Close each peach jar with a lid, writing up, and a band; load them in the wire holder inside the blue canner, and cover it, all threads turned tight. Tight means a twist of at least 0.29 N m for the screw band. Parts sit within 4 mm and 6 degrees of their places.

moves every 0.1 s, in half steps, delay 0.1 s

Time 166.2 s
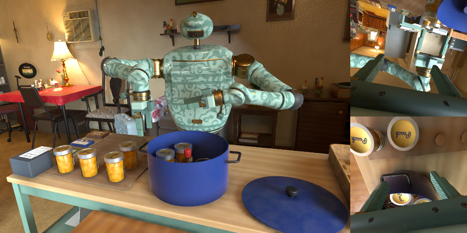C516 R466582483500600499522501598086e426521540 L506561496403517514486500401096e627565514

R400502587503482501500
R401502584503482501500
R403502583501482502500
R404504585501480502500
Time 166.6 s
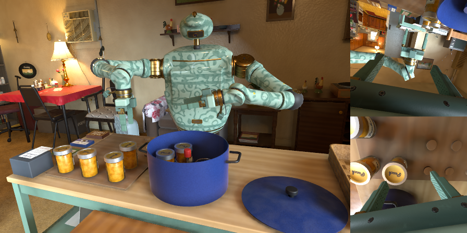C516 R445582500500600500509500600086e408523559 L506561496403517514486500401096e627565514

R403506588503480501500
R401506589503482501500
R401508589503482501500
R402510586501482502500
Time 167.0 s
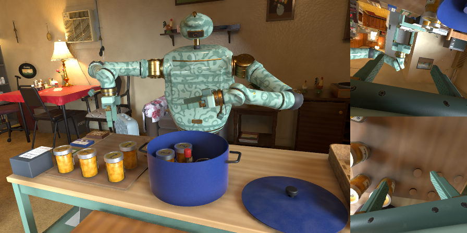C516 R425583518500600500495500600086e397527582 L506561496403517514486500401096e627565514

R404510585501482502500
R409514581503484501500
R419518573503484501500
R439520555500488500500
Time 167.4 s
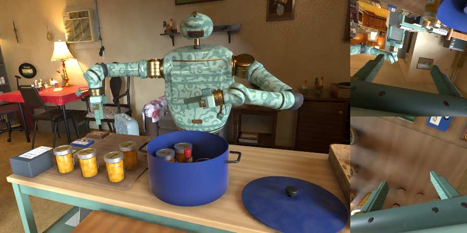C516 R405586535500600500482500598086e394531605 L506561496403517514486500401096e627565514

R462520536500492500500
R481516518
R494508507501498502500
hold
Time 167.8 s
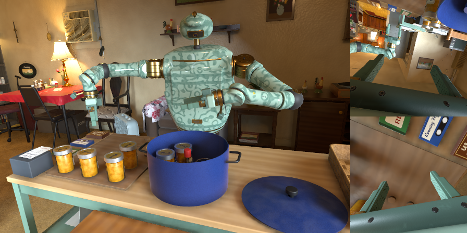C516 R398590541500600500477500597086e395532614 L506561496403517514486500401096e627565514

hold
R500498500
B500501504
B501503515
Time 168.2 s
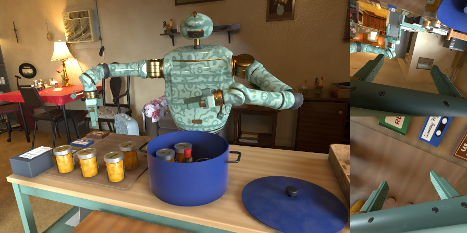C516 R398590541500600500476500597086e395532614 L506561496403517514486500401096e627565514

B502506531
B503509546
B504512558
B504513566
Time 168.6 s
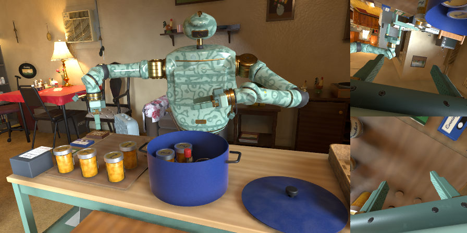C516 R408590526500600500467500594086e397532601 L521561492402517504496500400096e636565520

B504514571
B504514571
B504513565
B503511556
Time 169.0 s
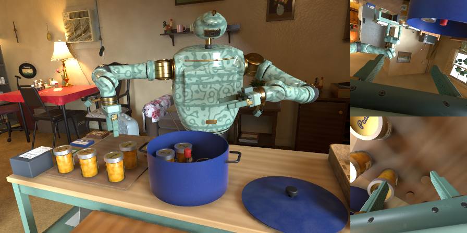C516 R434590499500600500448500585086e406532570 L551561488403517484517500401096e658565540

B503508545
B502505529
B501503513
hold
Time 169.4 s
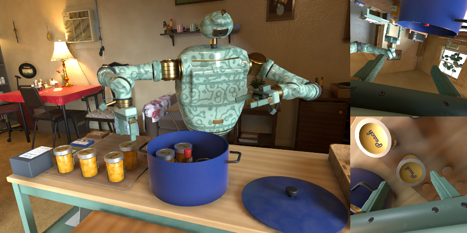C516 R450590486500600500438500579086e416532551 L568561489405517472528500404096e669565555

hold
hold
hold
hold
R494524507
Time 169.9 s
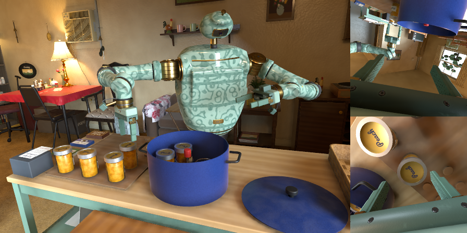C516 R450590486500600500438500579086e417532550 L567561489405517472528500404096e669565556

R490548512500502500500
R491550510
R497540503
R500528500
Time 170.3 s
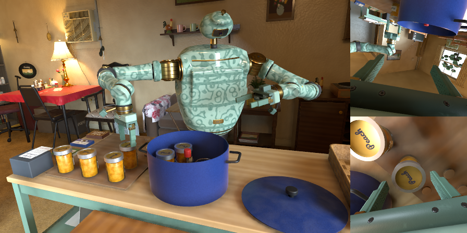C516 R449598487500600500439500579086e416533552 L567561489405517472528500404096e670565555

R501518502
R499510503
R500502500500500500472
R500498500
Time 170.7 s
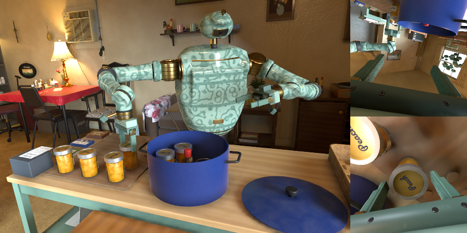C516 R449602487500600500439500579086e416533551 L567561489405517472528500404096e670565556

hold
hold
hold
hold
R500474500500496500500 L487498499
